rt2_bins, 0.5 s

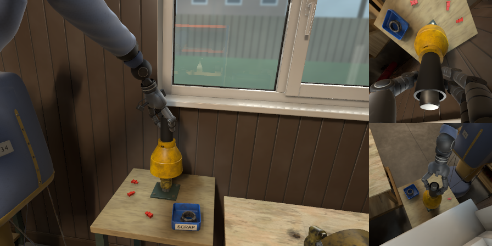R 644 241 1033, 33 30 -90, -67 74 0, 45, tips 0 -36 176, 15 33 178, -15 30 177. Base. Camera 768 -661 1340, -5 95 -31, 100 7 4

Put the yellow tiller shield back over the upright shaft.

0 128 128 127 128 128 128 140 128 85 144 128 168 140 128 168 140 128 128 128
